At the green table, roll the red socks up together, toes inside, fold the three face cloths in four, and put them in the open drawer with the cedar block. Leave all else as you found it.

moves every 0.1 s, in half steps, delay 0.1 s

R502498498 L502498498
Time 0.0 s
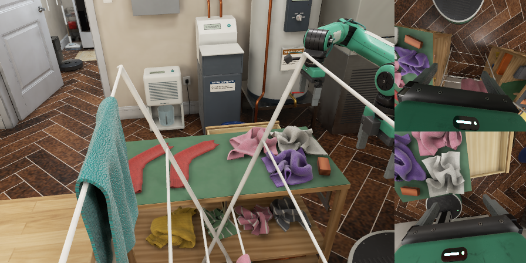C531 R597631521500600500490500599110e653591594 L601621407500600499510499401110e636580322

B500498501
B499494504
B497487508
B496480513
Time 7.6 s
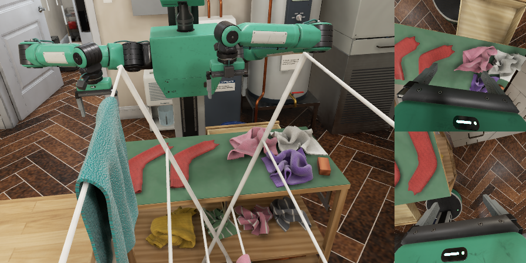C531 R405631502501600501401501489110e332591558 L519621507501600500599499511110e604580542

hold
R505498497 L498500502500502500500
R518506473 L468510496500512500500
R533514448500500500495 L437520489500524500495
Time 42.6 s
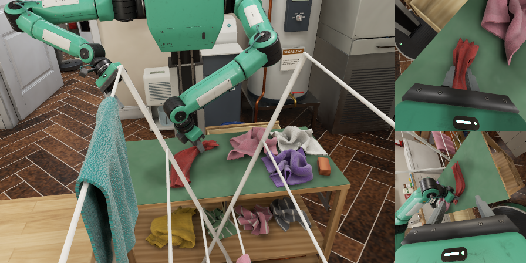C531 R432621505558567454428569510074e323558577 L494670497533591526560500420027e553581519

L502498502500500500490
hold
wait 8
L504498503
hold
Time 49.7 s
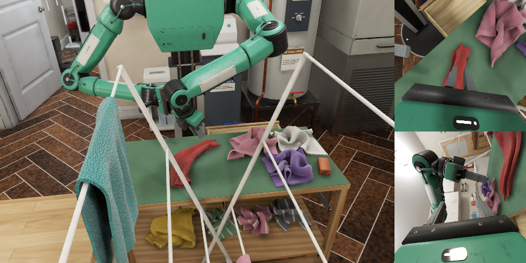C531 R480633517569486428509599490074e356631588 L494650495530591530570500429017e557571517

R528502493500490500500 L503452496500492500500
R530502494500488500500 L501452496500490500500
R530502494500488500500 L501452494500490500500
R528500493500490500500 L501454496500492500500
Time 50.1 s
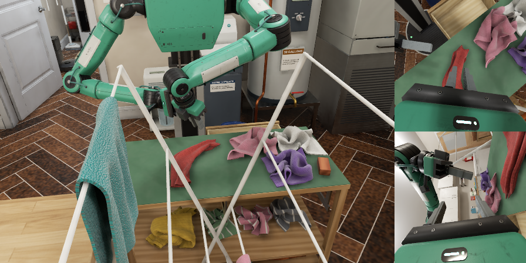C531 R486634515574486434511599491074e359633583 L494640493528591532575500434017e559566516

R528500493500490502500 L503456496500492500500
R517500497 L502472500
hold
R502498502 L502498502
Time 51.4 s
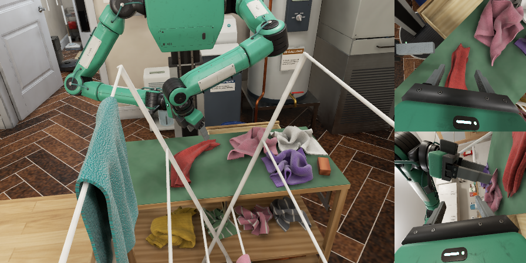C531 R490634513577487437510599492074e361634581 L494656497533591526562500421075e556573517

L501548504
L502544502
L502542502
L502532502
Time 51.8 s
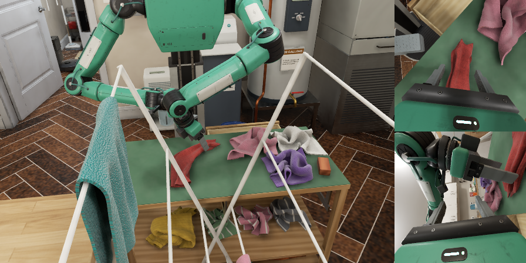C531 R490634513577487437510599492074e361634581 L494666497534591526560500420075e554579518

L502524502
L502512500
hold
hold
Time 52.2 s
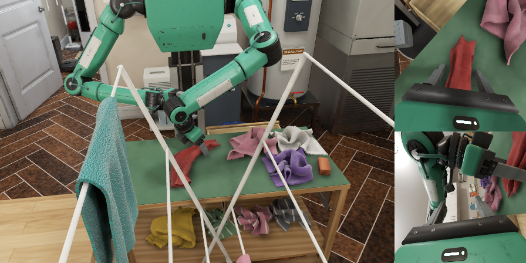C531 R490634513577487437510599492074e361634581 L494670497534591525561500420075e553581518

L502498502500500500460
L502498502500500500460
L502498502500500500465
hold
L502500502500500502470
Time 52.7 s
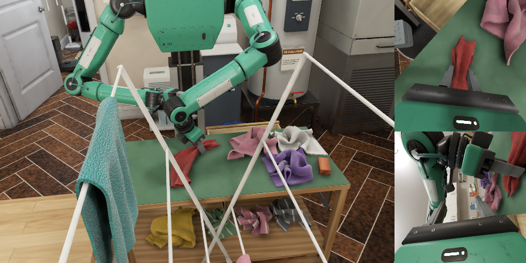C531 R490634513577487437510599492074e361634581 L494670497534591526561500420030e553581518

hold
L502498502
hold
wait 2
L502480500500496500500
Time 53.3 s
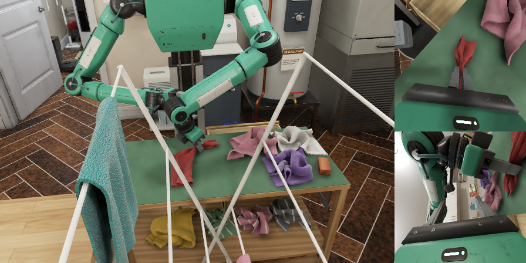C531 R490634513577487437510599492074e361634581 L494670497533591526561500420007e553581519

L503460496500494500500
L503450495500492500500
L501452496500490500500
L501452496500490500500
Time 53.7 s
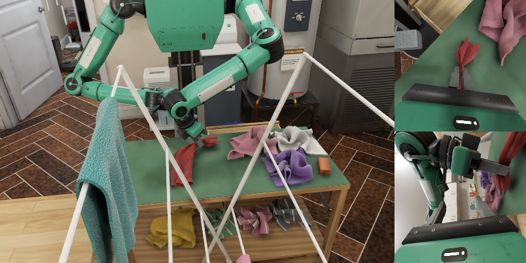C531 R490634513577487437510599492074e361634581 L494662496532591527564500423006e556577518

L501452496500490500500
L501452496500490500500
L503452496500490498500
L503452496500492500500
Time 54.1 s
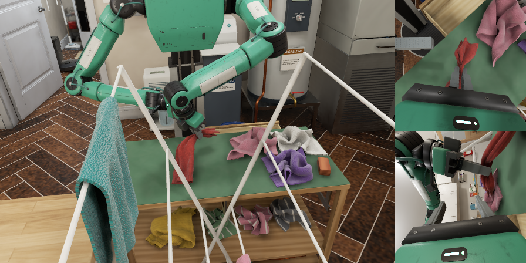C531 R490634513577487437510599492074e361634581 L494652495530591529570500428006e558571517

L501452496500492500500
L501452496500490500500
L501452496500490500500
L503452496500490500500
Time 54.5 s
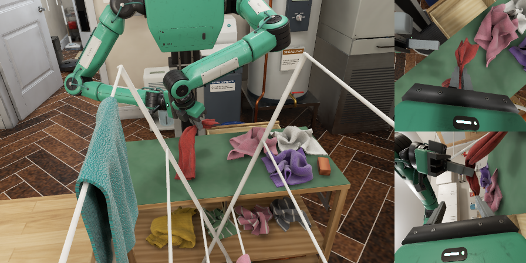C531 R490634513577487437510599492074e361634581 L494642493528591531574500433006e559566516

L503456496500490500500
L502472500
hold
hold
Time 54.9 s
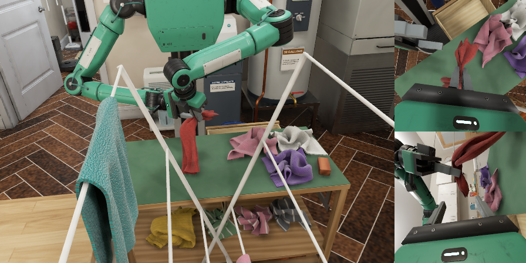C531 R490634514577487437510599492074e361634581 L494634492526591533578500437006e560564516

hold
hold
R524498484
R544496464
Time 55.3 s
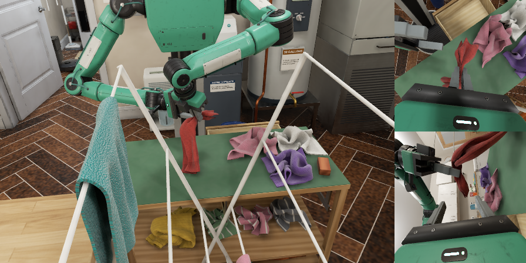C531 R491634512577487437511599492074e363635580 L494634492526591533578500437006e560564516

R554496456e554522458
R554496456
R552496458
R551496461
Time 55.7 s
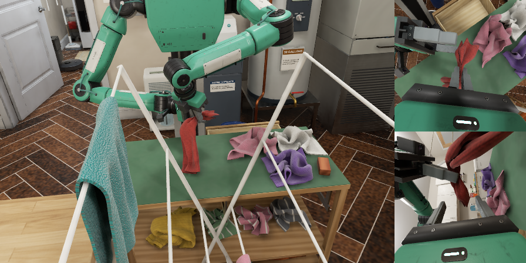C531 R503633502577486437511599492074e374639571 L494635492526591533578500437006e560564516

R546494467
R536494475
R521496486
hold
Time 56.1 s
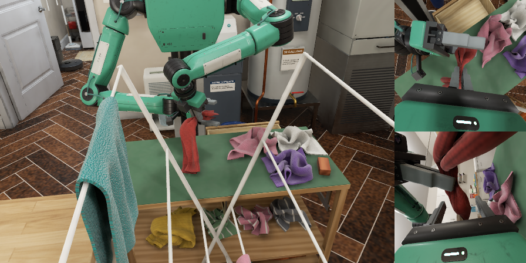C531 R510632496577486438511599492074e382641565 L494635492526591533577500437006e560564516

hold
hold
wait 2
R500500502
hold
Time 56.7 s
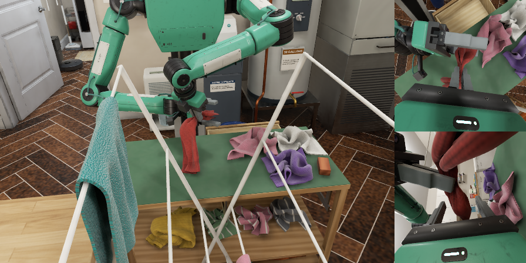C531 R510633496577486437511599492074e382640565 L494635492526591533578500437006e560564516

hold
hold
R500498502498500500460
R502498502498500500460
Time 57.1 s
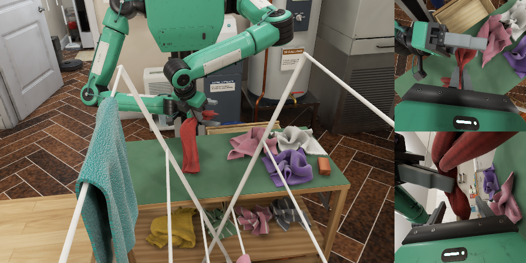C531 R510633496577486438511599491070e382641566 L494635492526591533578500437006e560564516

R502498502500500500460
hold
hold
hold
R502498502500500500470
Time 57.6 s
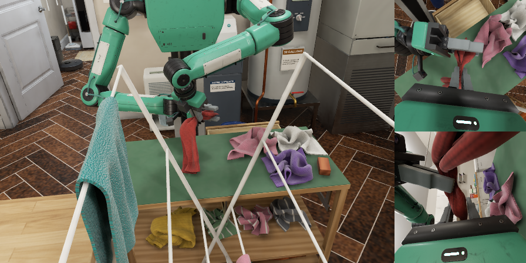C531 R510633496577486438511599491030e382641566 L494635492526591533578500437006e560564516

hold
hold
hold
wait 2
L500498502500500500523
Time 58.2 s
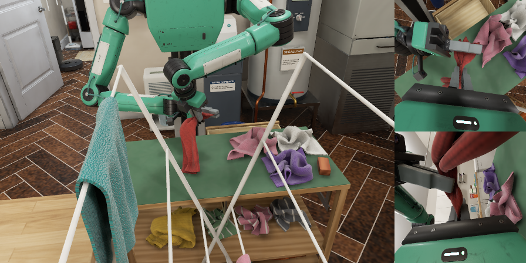C531 R510633496577486438511599492004e382641566 L494635492526591533578500437006e560564516

hold
L502498502
hold
L498488500
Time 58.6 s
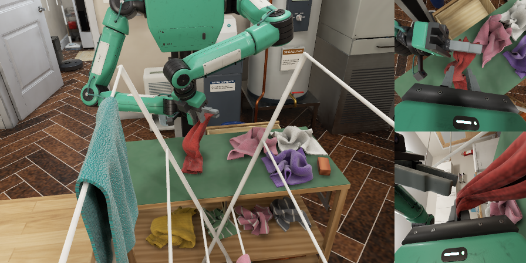C531 R510633496577486438511599492004e382641566 L494635492526591533577500437029e560564516

L493470494
L492456490
L490452490
L500454482500500500530
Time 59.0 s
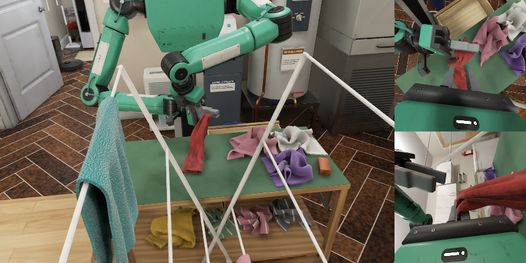C531 R510633496577486438511599492004e382641566 L492627490526591533578500437029e559560516

L515460468
L527464459500500500540
L532464455500500500535
L525472468
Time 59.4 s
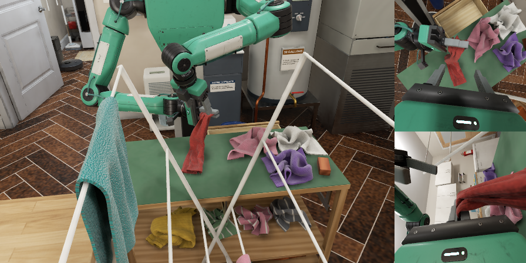C531 R510633496577486438511599492004e382641566 L497618481526591533578501437090e559555516

L511486488
hold
hold
hold
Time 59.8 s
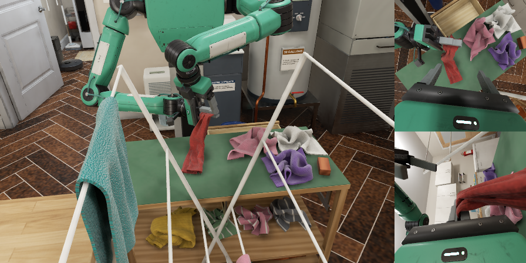C531 R510633496577486438511599492004e382641566 L498617479526591533578501437090e559555516

R502498502522496482500
R502498502544492464500
R502498502552490458500
R500498502552490458500
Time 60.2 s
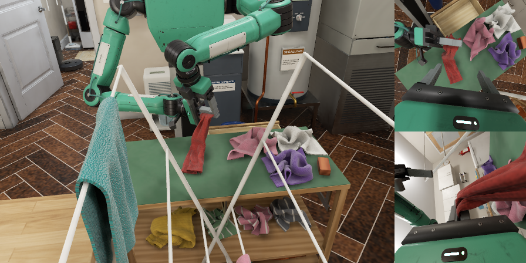C531 R510633496577486438531593518003e384644571 L498617479526591533578500437090e559554516

R502498502554490458500
R502496500554490458500
R502496500552490458500
R502498502552492458500
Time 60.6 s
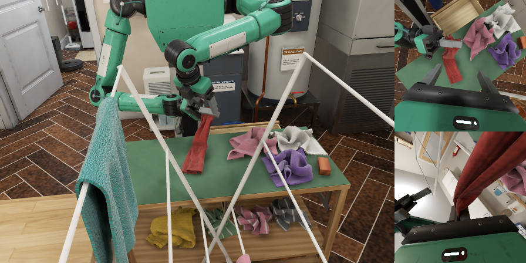C531 R510633496577486438555564554003e389648578 L498617479526591533578500437090e559555516

R502498502554492458500
R502498502554490458500
R500500502552490458500
R500500502552490458500
